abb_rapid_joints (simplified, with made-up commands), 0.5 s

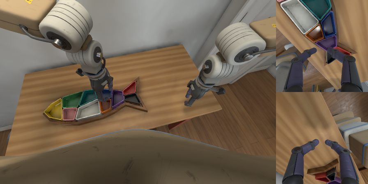R joints 100 33 -118 127 -67 -7 21, 292 -235 959, 0 0 -100, -94 35 0, 16, tips 0 -16 146, 0 16 147. L joints 105 14 -110 120 -68 5 -1, 299 131 1004, 0 -1 -100, 96 -27 0, 30, tips 0 23 146, 0 -23 146. Torso joints 600. Base. Head 0 63. Camera 80 -1 1449, 45 0 -89, 0 -100 0
T_ROB_R: MoveAbsJ [100.1,33.0,-117.5,127.0,-67.2,-6.7,21.0], v10, fine, tool0;
T_ROB_R: g_MoveTo 15.9;
T_ROB_R: Set_thumb [0.0,-16.4,145.7];
T_ROB_R: Set_index [0.0,16.1,146.6];
T_ROB_L: MoveAbsJ [105.3,13.7,-109.7,119.8,-68.4,4.8,-1.1], v10, fine, tool0;
T_ROB_L: g_MoveTo 29.5;
T_ROB_L: Set_thumb [0.0,23.5,145.7];
T_ROB_L: Set_index [0.0,-22.6,146.4];
Set_torso [600.1];
Set_base [0.0,0.0,0.0];
Set_head [-0.1,62.9];

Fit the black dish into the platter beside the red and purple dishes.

T_ROB_R: MoveAbsJ [100.0,33.0,-117.6,126.9,-67.2,-6.8,20.9], v10, fine, tool0;
T_ROB_R: g_MoveTo 16.0;
T_ROB_R: Set_thumb [0.0,-16.5,145.7];
T_ROB_R: Set_index [0.0,16.2,146.5];
T_ROB_L: MoveAbsJ [106.9,26.8,-113.5,127.2,-68.4,2.1,-8.3], v150, fine, tool0;
T_ROB_L: g_MoveTo 29.7;
T_ROB_L: Set_thumb [0.0,23.6,145.7];
T_ROB_L: Set_index [0.0,-22.8,146.4];
Set_torso [601.0];
